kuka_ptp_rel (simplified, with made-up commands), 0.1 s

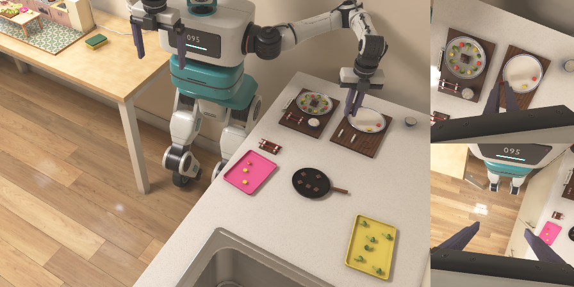R joints 151 3 -114 69 -28 100 -122, 373 4 278, 0 0 -100, 0 100 0, 128. L joints 76 135 -63 115 107 -101 4, 132 572 65, 1 0 -100, -33 94 -1, 13. Torso joints 287. Base. Camera 1239 559 991, -63 -27 -73, -40 92 0

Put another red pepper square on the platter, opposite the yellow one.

L: PTP_REL {A1 0.65, A2 1.73, A3 -1.26, A4 -1.65, A5 -0.72, A6 -0.06, A7 -3.60}
L: GRIP(11.3)
